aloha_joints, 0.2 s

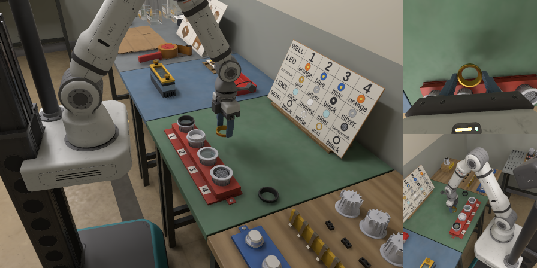R joints 0 28 124 1 28 -12, 492 -1 84, 1 1 -100, 19 -98 0, 59. Torso joints 490. Base. Camera 208 -900 727, 18 80 -58, 98 -22 1
[0.005, 0.490, 2.158, 0.012, 0.485, -0.206, 0.53, 0.490, 0.000, 0.000, 0.000]

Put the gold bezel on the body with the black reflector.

[0.114, 0.405, 2.259, 0.003, 0.474, -0.306, 0.48, 0.490, 0.000, 0.000, 0.000]
